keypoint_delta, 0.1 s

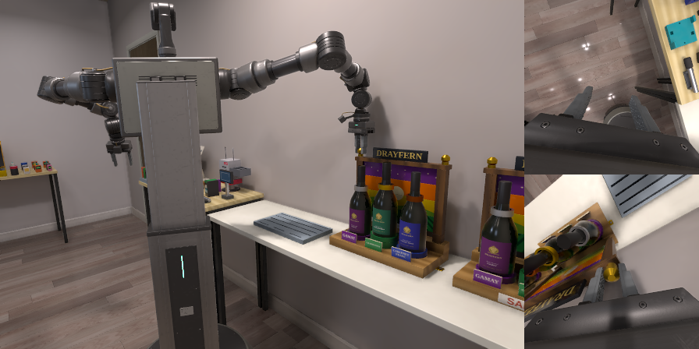R 403 173 1319, 0 100 0, -39 0 92, 26. L -728 234 1635, -5 94 34, 99 0 12, 66. Base. Camera 542, -1 19 98, 100 4 0

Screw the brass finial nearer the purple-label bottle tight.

R500500500481500504519500496 L500500500 B500500500
